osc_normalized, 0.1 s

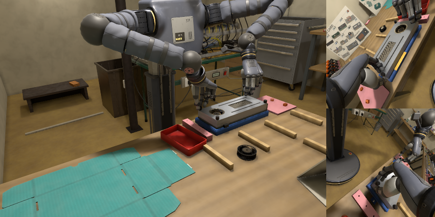R 410 -131 79, -1 -1 -100, -35 94 0, 20, tips 15 29 124, 24 65 125, 7 64 125, -10 41 65, -22 39 58. L 417 123 78, 0 1 -100, -86 52 1, 20, tips 15 -29 124, 23 -64 125, 6 -64 125, -10 -40 65, -21 -39 59. Base. Camera 1061 -686 468, -78 46 -43, 53 85 -4

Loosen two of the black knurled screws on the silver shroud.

[-0.002, 0.001, 0.002, 0.005, 0.004, -0.142, 0.57, 0.000, 0.000, 0.000, 0.000, 0.000, 0.000, 0.000, 0.000, 0.000, 0.000, 0.000, 0.000, 0.000, 0.000, 0.000, 0.000, 0.000, 0.000, 0.002, -0.002, -0.143, 0.58, 0.000, 0.000, 0.000, 0.000, 0.000, 0.000, 0.000, 0.000, 0.000, 0.000, 0.000, 0.000, 0.000, 0.000, 0.000, 0.000, 0.000, 0.000]
